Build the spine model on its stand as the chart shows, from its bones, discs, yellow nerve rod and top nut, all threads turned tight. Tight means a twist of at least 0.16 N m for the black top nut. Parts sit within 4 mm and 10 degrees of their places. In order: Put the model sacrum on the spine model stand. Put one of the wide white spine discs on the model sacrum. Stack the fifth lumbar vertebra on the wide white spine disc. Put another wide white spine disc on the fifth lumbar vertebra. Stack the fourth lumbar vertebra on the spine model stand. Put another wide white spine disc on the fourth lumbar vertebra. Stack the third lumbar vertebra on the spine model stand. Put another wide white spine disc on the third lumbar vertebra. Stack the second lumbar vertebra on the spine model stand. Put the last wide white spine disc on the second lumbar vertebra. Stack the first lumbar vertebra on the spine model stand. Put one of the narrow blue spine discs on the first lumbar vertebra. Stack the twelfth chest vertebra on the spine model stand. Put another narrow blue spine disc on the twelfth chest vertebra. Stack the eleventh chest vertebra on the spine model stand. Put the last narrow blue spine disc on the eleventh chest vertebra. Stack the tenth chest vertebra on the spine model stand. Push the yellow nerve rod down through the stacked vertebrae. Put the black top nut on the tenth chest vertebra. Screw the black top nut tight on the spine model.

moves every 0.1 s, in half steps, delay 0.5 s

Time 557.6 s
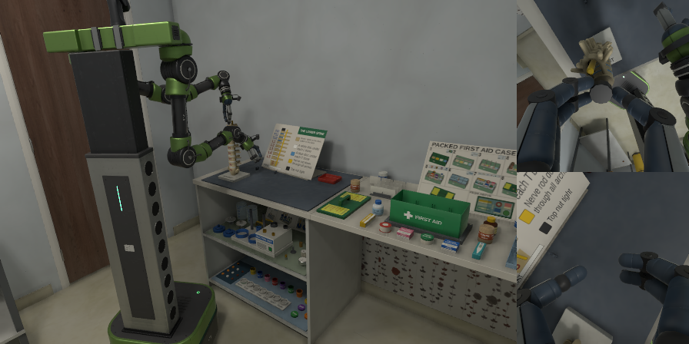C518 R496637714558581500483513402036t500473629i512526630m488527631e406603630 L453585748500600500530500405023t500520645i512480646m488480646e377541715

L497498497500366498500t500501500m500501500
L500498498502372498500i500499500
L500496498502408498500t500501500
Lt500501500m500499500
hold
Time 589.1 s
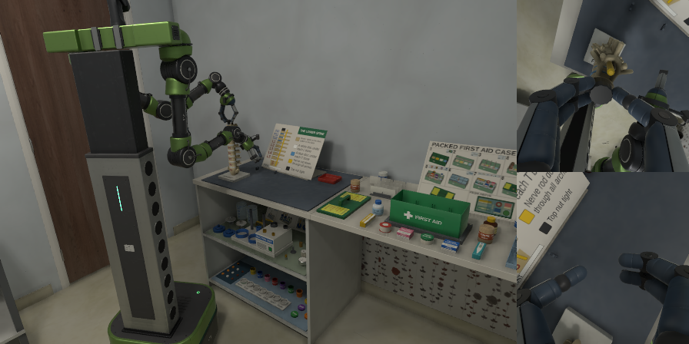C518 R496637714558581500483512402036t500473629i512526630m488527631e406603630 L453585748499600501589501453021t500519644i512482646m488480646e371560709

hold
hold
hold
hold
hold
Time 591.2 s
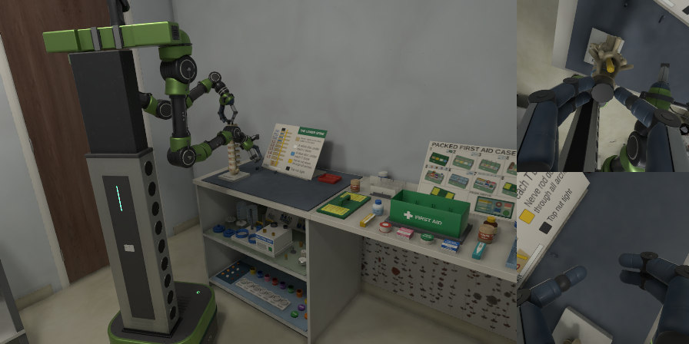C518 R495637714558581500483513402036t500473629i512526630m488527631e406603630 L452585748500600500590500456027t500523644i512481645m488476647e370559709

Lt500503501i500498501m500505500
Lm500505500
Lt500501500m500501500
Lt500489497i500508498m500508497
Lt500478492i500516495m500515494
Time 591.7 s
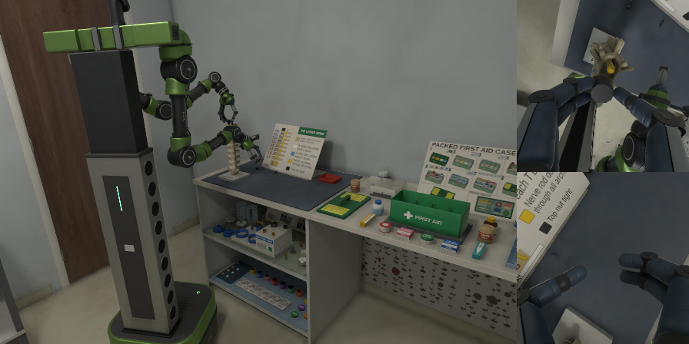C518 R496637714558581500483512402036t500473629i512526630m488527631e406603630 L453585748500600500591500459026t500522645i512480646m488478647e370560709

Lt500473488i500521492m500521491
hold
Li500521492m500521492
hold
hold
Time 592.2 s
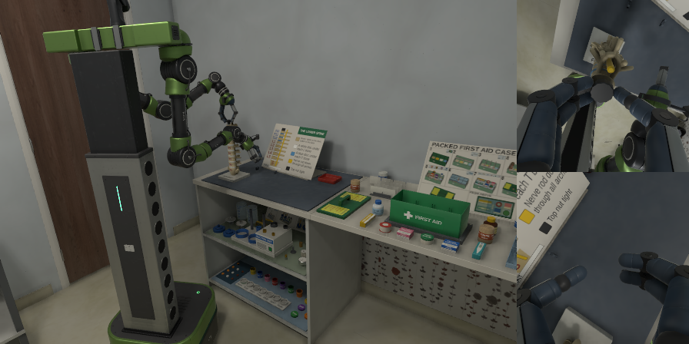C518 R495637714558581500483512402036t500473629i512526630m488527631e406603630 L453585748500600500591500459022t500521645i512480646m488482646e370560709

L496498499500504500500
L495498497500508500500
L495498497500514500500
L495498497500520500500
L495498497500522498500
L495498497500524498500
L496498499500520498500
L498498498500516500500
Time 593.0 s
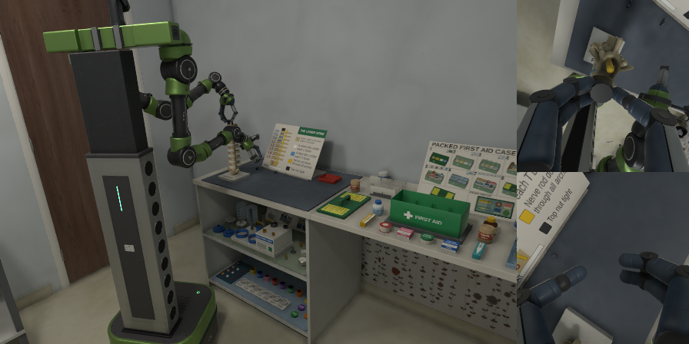C518 R496637714558581500483513402036t500473629i512526630m488527631e406603630 L453585748499600500591500458020t500519644i512481646m488483646e370560709

L498498498500512500500
L498498498500510500500
L498498498500510500500
L498498498500510500500
L498498498500510500500
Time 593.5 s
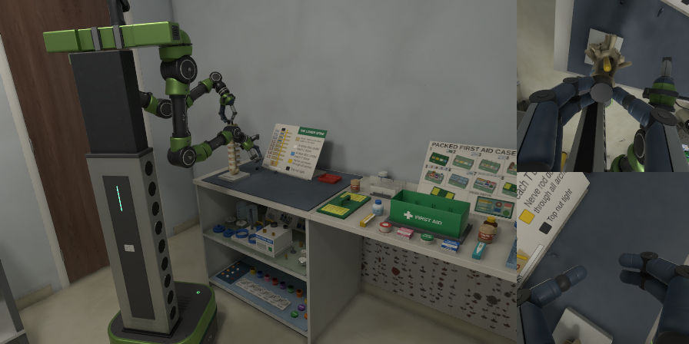C518 R496637714558581500483513402036t500473629i512526630m488527631e406603630 L452585748500600500584500445019t500519644i512481646m488484646e371558710

L498498498500510498500i500521491m500518492
L498498498500508498500
L498498498500508498500
L498498498500510500500
L498498498500510500500
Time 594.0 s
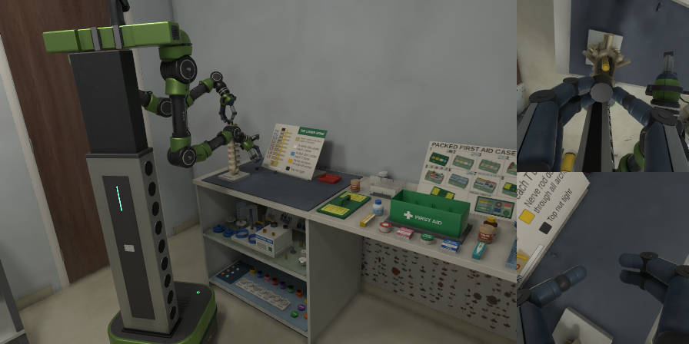C518 R496637714558581500483513402036t500473629i512526630m488527631e406603630 L452585748499600500580501440019t500519644i512481646m488484646e372556711

L498498498500510500500
L498498498500510500500
L498498498500498500500
hold
hold
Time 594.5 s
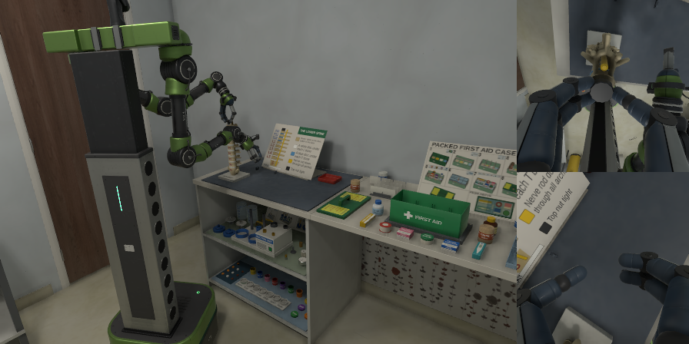C518 R495637714558581500483513402036t500473629i512526630m488527631e406603630 L452585748500600500576500435019t500519644i512481646m488484646e372556711

hold
hold
Lt500485494i500514495m500511496
Lt500497499i500502499m500502499
Lt500501500i500499500m500499500
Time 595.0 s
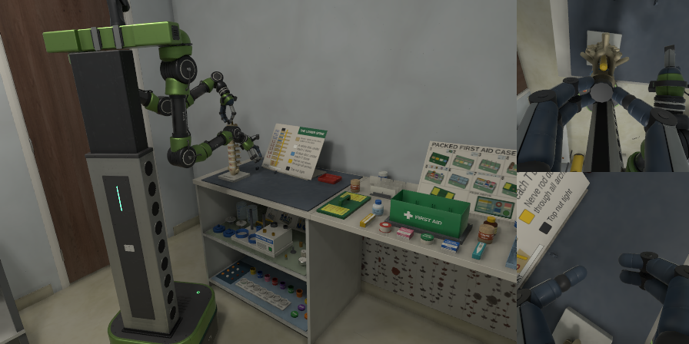C518 R496637714558581500483513402036t500473629i512526630m488527631e406603630 L452585748499600500575500434019t500519644i512481646m488484646e372555711

Lt500502500i500498500m500498500
Lt500503500i500497500m500497500
Lt500507500i500494500m500492500
Lt500510501i500492500m500487500
Lt500507501m500489500
Lt500504501m500494500
Lm500499500
Lt500501500
hold
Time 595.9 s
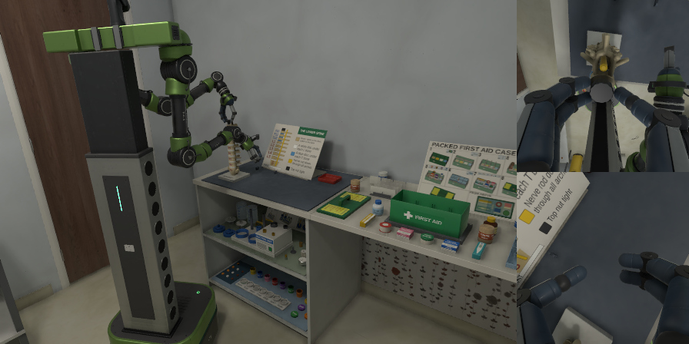C518 R496637714558581500483512402036t500473629i512526630m488527631e406603630 L452585748499600500575500434031t500525644i512475646m488478646e372555711

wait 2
L498496498
L498488498
L491478496
L475466489496498501500
L454472479492496500500
L429504467488494501500
L411540458486492503500
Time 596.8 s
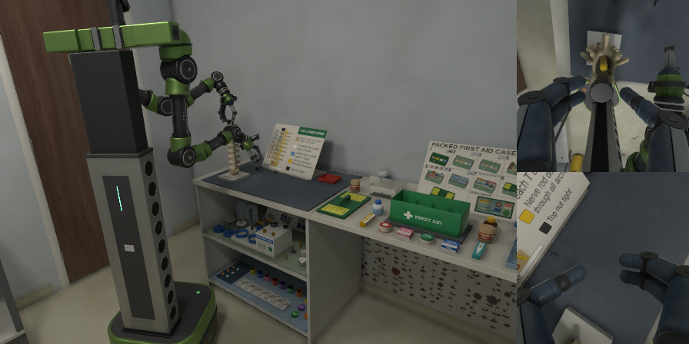C518 R496637714558581500483512402036t500473629i512526630m488527631e406603630 L453585748499600500575500434044t500531645i512470646m488470646e372555711

L402564454486492503500
L402574454487492505500
L402578454489494505500
L402580456491494506500
L405584458493494506500
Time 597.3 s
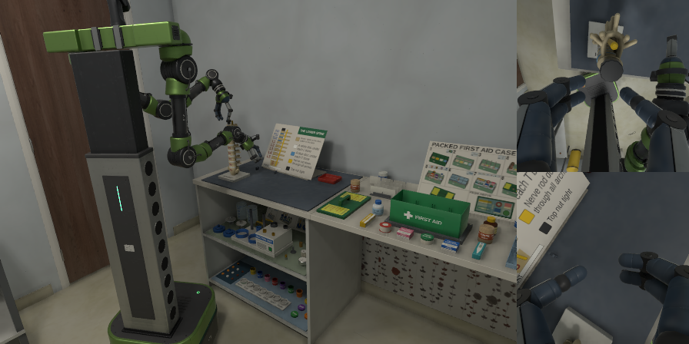C518 R496637714558581500483512402036t500473629i512526630m488527631e406603630 L445582744499600495577497436044t500531645i512470646m488470646e369560711

L405586458495494507500
L405588460497492507500
L405588462500492508500
L405586462500492508500
L405586462500494508500
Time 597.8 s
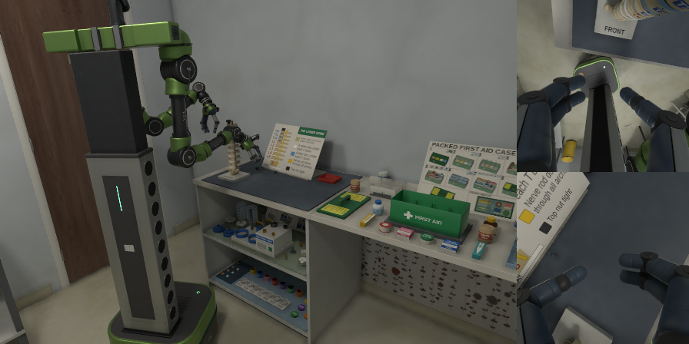C518 R495637714558581500483513402036t500473629i512526630m488527631e406603630 L427596736498599488580495440044t500531645i512470646m488470646e354579704

L405584460501492506500
L405582458501492506500
L401578452501492504500
L399574451499492504500
L398570447499492504500
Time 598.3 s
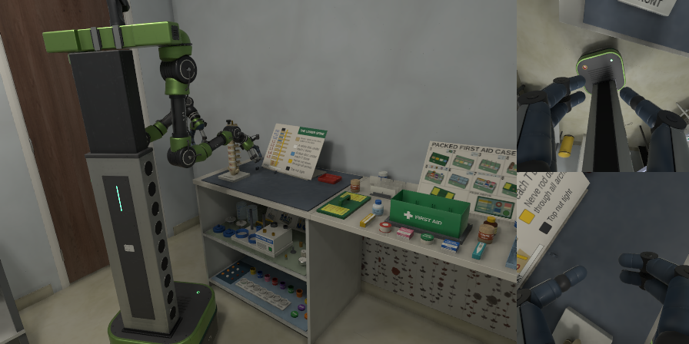C518 R495637714558581500483513402036t500473629i512526630m488527631e406603630 L405617727493599486584498445044t500531645i512470646m488470646e337593692

L400568446499490504500
L400566445501490504500
L402564446501490504500
L411556452501492504500
L430544462501494504500
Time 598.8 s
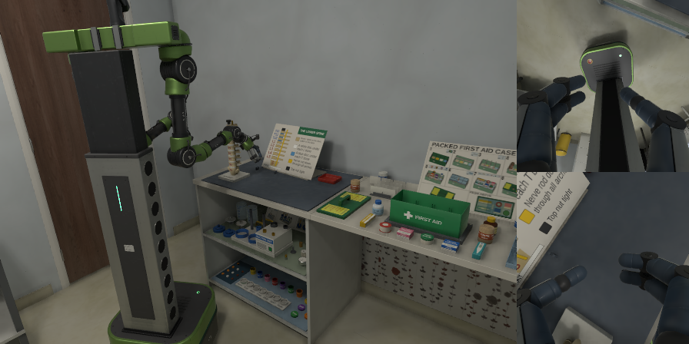C518 R495637714558581500483513402036t500473629i512526630m488527631e406603630 L385634719491599486587501450044t500531645i512470646m488470646e319601677

L460526476
L481512488
hold
hold
hold
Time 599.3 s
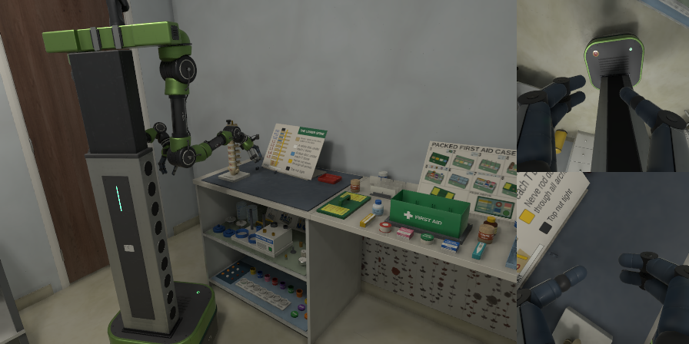C518 R495637714558581500483513402036t500473629i512526630m488527631e406603630 L365647708489598485590503456044t500531645i512470646m488470646e302603660

hold
hold
hold
L502500500
hold
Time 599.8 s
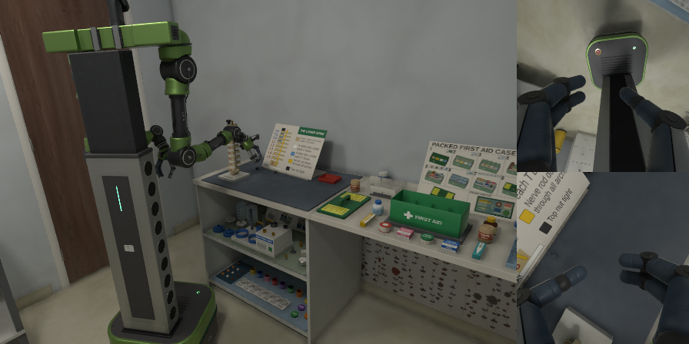C518 R495637714558581500483512402036t500473629i512526630m488527631e406603630 L362649706488598485590504457044t500531645i512470646m488470646e299603655

hold
hold
hold
hold
hold
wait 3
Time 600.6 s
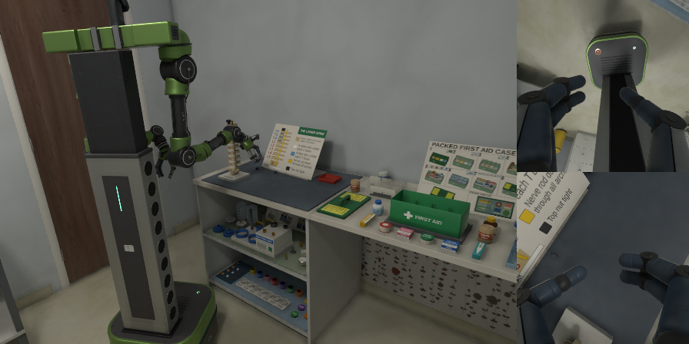C518 R495637714558581500483512402036t500473629i512526630m488527631e406603630 L362649706488598485590504457044t500531645i512470646m488470646e299603655

hold
hold
hold
hold
hold
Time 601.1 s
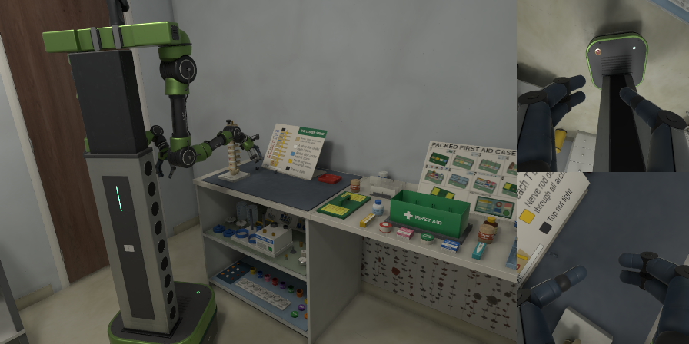C518 R495637714558581500483512402036t500473629i512526630m488527631e406603630 L362649706488598485590504457044t500531645i512470646m488470646e299603655

done
